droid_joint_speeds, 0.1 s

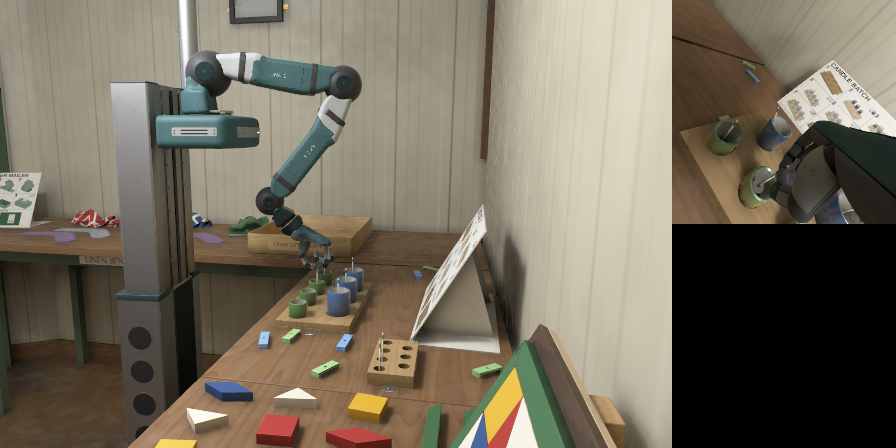R joints -10 88 131 -80 0, 329 61 87, 7 1 -100, 98 16 7, 0, tips 18 38 106, 19 52 107, 7 45 64. Torso joints 977. Base. Camera 534 -1296 456, -11 98 -17, 99 11 0

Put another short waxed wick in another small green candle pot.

[0.01, 0.15, -0.16, 0.02, -0.01, 1.00, 0.000, 0.000, 0.000, 0.000, 0.000, 0.000, 0.000, 0.000, 0.000, 0.000, 0.000, 0.000, 0.00]
